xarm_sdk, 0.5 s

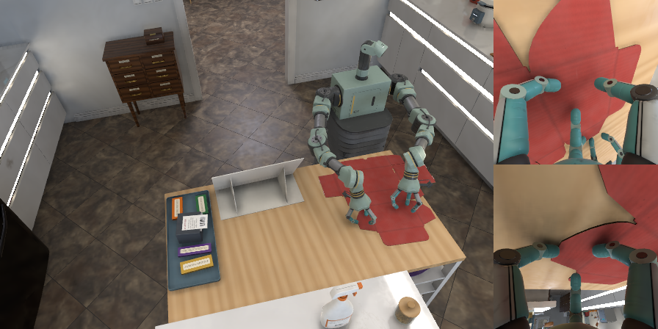R 724 -267 14, 33 22 -92, 9 96 26, 55, tips 0 -35 137, 31 18 137, -30 18 137. L 709 -59 23, 40 -15 -90, 89 30 35, 60, tips 0 40 142, 30 -16 140, -34 -20 142. Base. Camera 1518 -889 1370, -69 9 -72, 21 97 -8
right.set_servo_cartesian([723.5, -266.5, 14.2, 164.0, 17.6, 169.6])
right.set_gripper_position(327)
right.move_thumb(0.0, -35.3, 136.6)
right.move_index(30.9, 17.7, 136.7)
right.move_middle(-30.5, 17.6, 136.6)
left.set_servo_cartesian([709.4, -59.1, 22.8, 158.8, 14.5, 103.1])
left.set_gripper_position(357)
left.move_thumb(0.0, 39.8, 141.8)
left.move_index(30.0, -16.3, 139.6)
left.move_middle(-34.3, -20.0, 142.0)
base.move(0.0, 0.0, 0.0)

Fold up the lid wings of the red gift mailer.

right.set_servo_cartesian([726.3, -256.5, 18.7, 164.0, 17.2, 169.4])
right.set_gripper_position(326)
right.move_thumb(0.0, -34.4, 136.8)
right.move_index(31.2, 17.4, 136.9)
right.move_middle(-31.1, 18.1, 137.2)
left.set_servo_cartesian([710.7, -61.1, 2.1, 158.8, 15.9, 103.4])
left.set_gripper_position(501)
left.move_thumb(0.0, 39.9, 142.5)
left.move_index(54.5, -43.5, 143.1)
left.move_middle(-34.4, -20.1, 142.1)
base.move(0.0, -0.1, 0.0)
